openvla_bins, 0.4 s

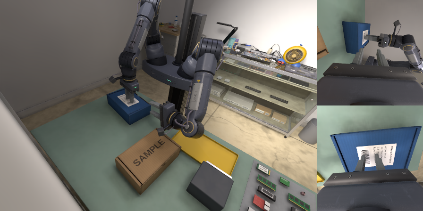R -161 -37 812, -10 77 63, -68 -51 52, 28. L -28 11 679, -69 -33 65, -6 -86 -50, 40. Base. Camera 1405, 10 -77 -63

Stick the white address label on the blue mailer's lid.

128 133 132 128 128 128 65 139 131 117 128 128 128 93 128 128 128
